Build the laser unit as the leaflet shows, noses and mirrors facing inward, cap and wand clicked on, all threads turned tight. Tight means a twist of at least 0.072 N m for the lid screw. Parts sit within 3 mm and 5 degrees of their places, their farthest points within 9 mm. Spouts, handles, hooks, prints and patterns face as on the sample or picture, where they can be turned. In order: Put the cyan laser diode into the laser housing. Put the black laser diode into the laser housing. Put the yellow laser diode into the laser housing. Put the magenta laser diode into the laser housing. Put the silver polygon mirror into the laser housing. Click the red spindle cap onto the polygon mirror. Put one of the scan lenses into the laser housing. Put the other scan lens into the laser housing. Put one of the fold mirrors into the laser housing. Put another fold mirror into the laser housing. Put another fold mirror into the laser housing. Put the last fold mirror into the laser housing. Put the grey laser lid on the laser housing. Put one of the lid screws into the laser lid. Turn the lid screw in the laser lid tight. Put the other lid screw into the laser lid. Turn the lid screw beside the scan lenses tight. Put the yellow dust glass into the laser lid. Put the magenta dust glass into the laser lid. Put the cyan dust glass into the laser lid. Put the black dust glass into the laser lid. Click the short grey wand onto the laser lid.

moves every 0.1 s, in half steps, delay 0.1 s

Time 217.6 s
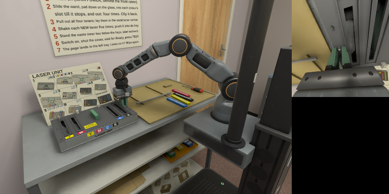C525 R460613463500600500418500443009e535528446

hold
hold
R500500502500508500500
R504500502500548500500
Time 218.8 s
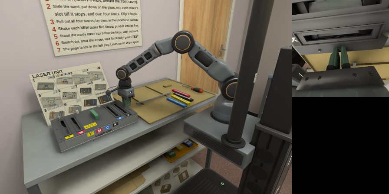C525 R465613462500600500453500588008e538524445

R502500486500618500500
R498500486500616500500
R496500486500618502500
R492500488500616502500
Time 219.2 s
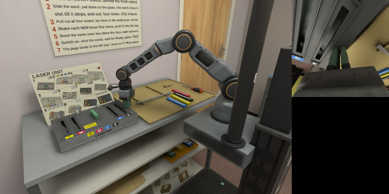C525 R465613459500600500539500592008e538524444

R490498490500608500500
R492498494500568500500
R496498498500526502500
hold
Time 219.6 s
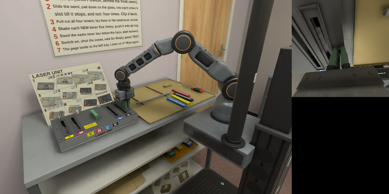C525 R464613457500600500580500560008e538525443

hold
R498498500500500500510
R498498500500500500504
R500498502500490502500
R506498504500450502500
R510498508500408500500
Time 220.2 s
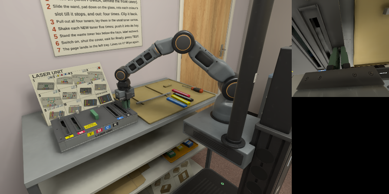C525 R464613457500600500575500566012e538524443

R510500512500386500500
R506500516500382500500
R502500516500382500500
R500500516500382498500
